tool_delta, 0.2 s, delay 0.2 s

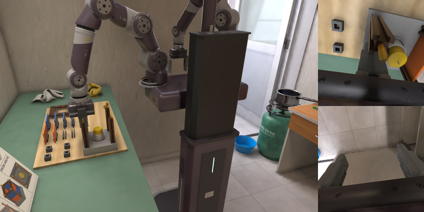R 115 349 1320, 0 100 0, -94 0 -34, 94. L -308 469 801, 0 100 0, 94 0 35, 4. Base. Camera 563, 0 41 91, 100 -1 0

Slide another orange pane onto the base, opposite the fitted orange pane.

R500501500 L500500501500500500513
